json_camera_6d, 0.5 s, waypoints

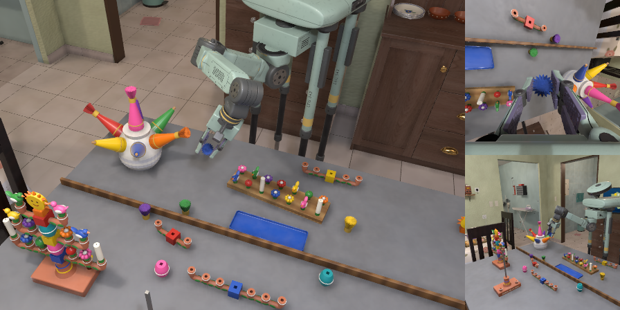R -74 -18 1233, -45 59 68, -85 -52 -10, 31. Base. Camera 1085, 3 -75 -66
{"arm": {"position": [-0.074, -0.018, 1.233], "rotation": [-0.291, 0.618, -0.730, -0.846, -0.522, -0.104], "gripper": 0.031}, "base": [0.000, 0.000, 0.000]}

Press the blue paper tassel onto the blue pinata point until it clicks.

{"arm": {"position": [-0.270, 0.007, 1.269], "rotation": [-0.222, 0.755, -0.617, -0.880, -0.428, -0.207], "gripper": 0.027}, "base": [0.000, 0.000, 0.000]}
